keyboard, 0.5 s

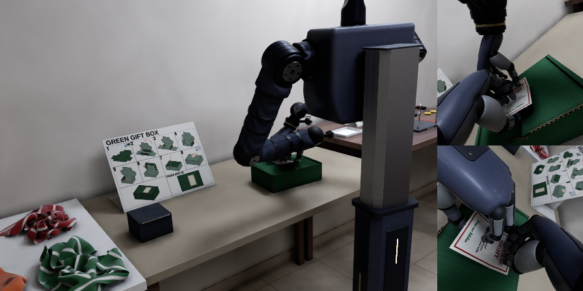R 239 563 1649, 3 100 1, -93 3 -37, 9, tips 15 34 124, 21 58 125, 4 59 125, -13 60 121, -28 62 109. L 269 553 1584, -16 93 32, 41 36 -84, 25, tips 15 -24 124, 21 -64 125, 3 -65 126, -12 -65 121, -27 -67 109. Base. Camera 658, -2 28 96, 100 7 0

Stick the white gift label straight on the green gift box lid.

R> z6 index -1 2 0 L> f2 w1 k5 l2 x5 thumb 0 -4 1
